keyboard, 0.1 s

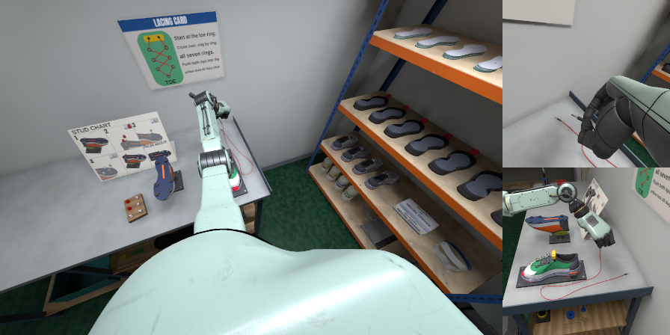R -196 624 813, -26 94 23, 66 0 75, 0, tips 22 46 129, 25 64 131, 8 55 75, -14 52 67. Base. Camera 823, 0 81 59, 100 0 0

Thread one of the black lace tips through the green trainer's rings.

-
